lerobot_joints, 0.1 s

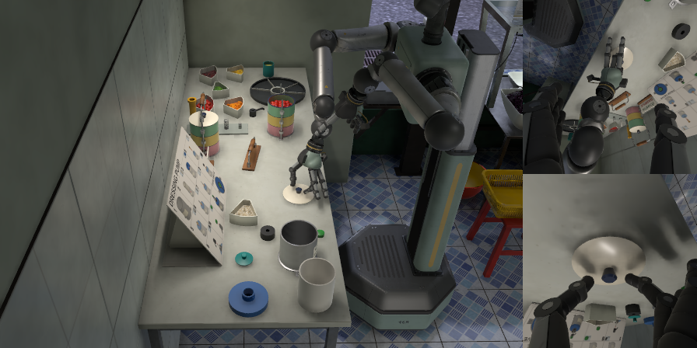R joints 95 -11 -117 87 -47 -14 51, 496 204 840, 30 31 -90, -72 69 0, 44, tips 0 -32 145, 23 101 130, 0 30 146, -23 98 133. L joints 137 74 -101 143 -79 25 15, 394 240 1118, 27 -28 -92, 86 51 10, 126, tips 0 76 145, 23 -74 147, 0 -74 146, -23 -74 147. Torso joints 721. Base. Camera 650 1725 2086, -1 -79 -62, -100 0 1
{"right_j1.pos": 95.4, "right_j2.pos": -10.8, "right_j3.pos": -117.1, "right_j4.pos": 87.0, "right_j5.pos": -46.6, "right_j6.pos": -13.8, "right_j7.pos": 51.2, "right_grip.pos": 35, "right_thumb_x.pos": 0.0, "right_thumb_y.pos": -32.3, "right_thumb_z.pos": 144.7, "right_index_x.pos": 23.0, "right_index_y.pos": 101.3, "right_index_z.pos": 129.9, "right_middle_x.pos": 0.0, "right_middle_y.pos": 29.5, "right_middle_z.pos": 146.1, "right_ring_x.pos": -23.0, "right_ring_y.pos": 98.2, "right_ring_z.pos": 133.0, "left_j1.pos": 136.9, "left_j2.pos": 74.3, "left_j3.pos": -100.6, "left_j4.pos": 142.5, "left_j5.pos": -78.8, "left_j6.pos": 25.2, "left_j7.pos": 14.7, "left_grip.pos": 100, "left_thumb_x.pos": 0.0, "left_thumb_y.pos": 75.8, "left_thumb_z.pos": 145.3, "left_index_x.pos": 23.0, "left_index_y.pos": -73.8, "left_index_z.pos": 146.6, "left_middle_x.pos": 0.0, "left_middle_y.pos": -74.4, "left_middle_z.pos": 146.2, "left_ring_x.pos": -23.0, "left_ring_y.pos": -74.4, "left_ring_z.pos": 147.0, "t1.pos": 721.0, "forward.pos": 0.0, "left.pos": 0.0, "turn_left.pos": 0.0}

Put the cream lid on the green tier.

{"right_j1.pos": 94.4, "right_j2.pos": -11.3, "right_j3.pos": -117.7, "right_j4.pos": 86.0, "right_j5.pos": -45.9, "right_j6.pos": -14.1, "right_j7.pos": 50.6, "right_grip.pos": 27, "right_thumb_x.pos": 0.0, "right_thumb_y.pos": -26.2, "right_thumb_z.pos": 143.7, "right_index_x.pos": 23.0, "right_index_y.pos": 101.0, "right_index_z.pos": 130.8, "right_middle_x.pos": 0.0, "right_middle_y.pos": 21.0, "right_middle_z.pos": 144.6, "right_ring_x.pos": -23.0, "right_ring_y.pos": 101.2, "right_ring_z.pos": 130.5, "left_j1.pos": 136.8, "left_j2.pos": 74.3, "left_j3.pos": -100.7, "left_j4.pos": 142.5, "left_j5.pos": -78.7, "left_j6.pos": 25.2, "left_j7.pos": 14.6, "left_grip.pos": 100, "left_thumb_x.pos": 0.0, "left_thumb_y.pos": 75.7, "left_thumb_z.pos": 145.3, "left_index_x.pos": 23.0, "left_index_y.pos": -73.7, "left_index_z.pos": 146.7, "left_middle_x.pos": 0.0, "left_middle_y.pos": -74.3, "left_middle_z.pos": 146.2, "left_ring_x.pos": -23.0, "left_ring_y.pos": -74.3, "left_ring_z.pos": 147.1, "t1.pos": 721.0, "forward.pos": 0.2, "left.pos": 0.1, "turn_left.pos": 0.0}
